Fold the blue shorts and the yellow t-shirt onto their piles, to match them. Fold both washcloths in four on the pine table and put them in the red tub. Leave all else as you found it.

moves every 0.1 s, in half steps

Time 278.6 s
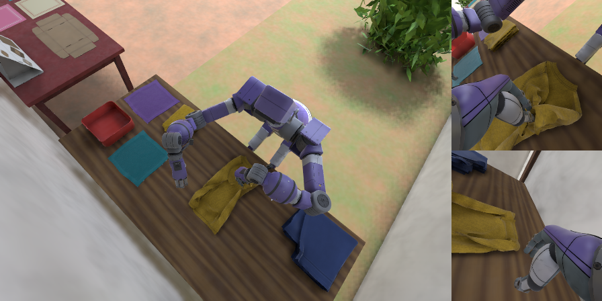C563 R461768346500600500523500403052t515513624i521580625m504580625r487581622e471762425 L538774346522595478566469432000t515460625i522446626m505448625r487453622e608739310

L468524537490496491500
L468530537490496491500
L469534533490496491500
L471536529492496491500
L473538527492496493500e449498516
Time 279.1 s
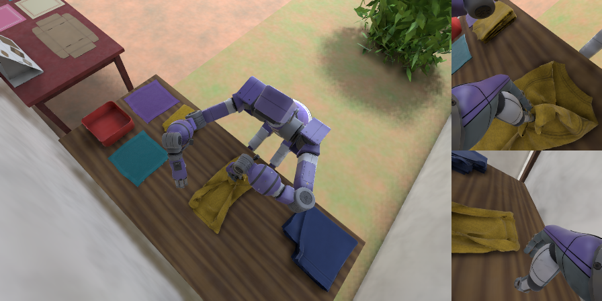C563 R461768346500600500523500403052t515513624i521580625m504580625r487581622e471762425 L530783354532590471566457438000t515460625i522446626m505448625r487453622e592739313

L476538526493496494500
L479532521495496496500
L488522513497498497500
L496512505
hold
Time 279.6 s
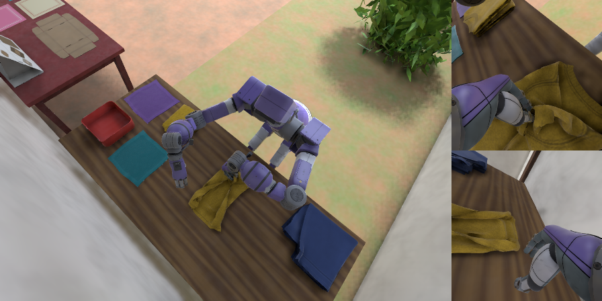C563 R461768346500600500523500403052t515513624i521580625m504580625r487581622e471762425 L526789358535588469565453441000t515460625i522446626m505448625r487453622e584740316

L500500500
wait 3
Lm500510495
Lt503476489i498511495m499503497r500494500
L500498500t500499497i499494499m499490499r500487501
Lt500515499i499482501m499485500r500478500
Lt500519500i499483500m500486500r500484500
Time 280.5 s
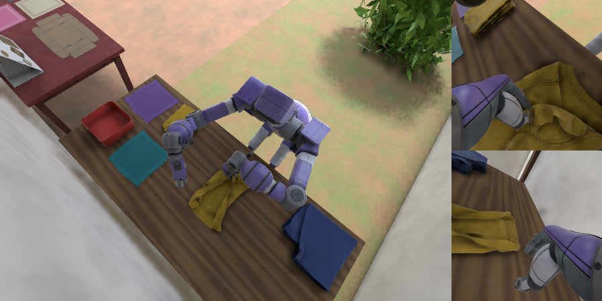C563 R461768346500600500523500403052t515513624i521580625m504580625r487581622e471762425 L526789358535588469565453441006t515461623i521440625m504440624r487441622e584740316

Lt500519501i500487500m500487501r501492499
Lt500508500i500496499m500494500r500495499
Lr500496500
Lt500499500i500501500
hold
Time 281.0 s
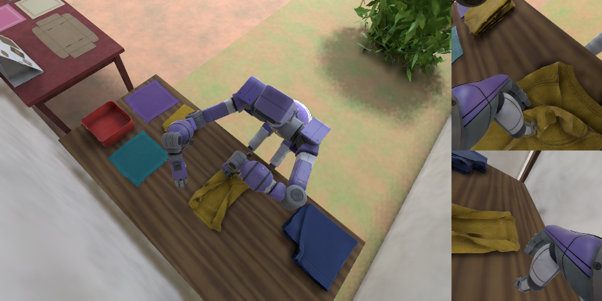C563 R461768346500600500523500403052t515513624i521580625m504580625r487581622e471762425 L526789358535588469565453441034t515478624i521429625m504429625r487429622e584740316

L502498501
L502496501
L502496499
L502496499
hold
